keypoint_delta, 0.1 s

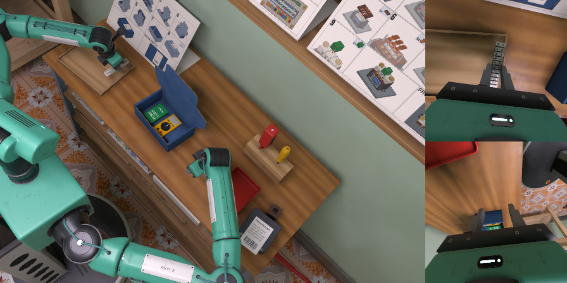R 115 1316 540, -22 94 26, -76 0 -65, 56. L -217 1377 988, 16 97 16, 70 0 -71, 21. Base. Camera 1446, 12 89 43, 99 -13 0

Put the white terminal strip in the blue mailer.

R500501500 L525470467494500506510500492 B500500500
